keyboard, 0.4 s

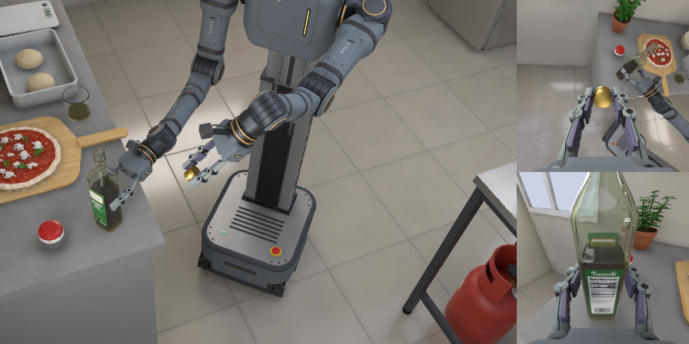R -274 1223 938, -56 17 -81, -82 0 57, 61. L -40 976 835, -62 78 -10, -38 -20 90, 31. Camera 1337, 8 75 65, 99 -10 0

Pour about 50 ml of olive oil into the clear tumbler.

R> f1 z31 L> x31
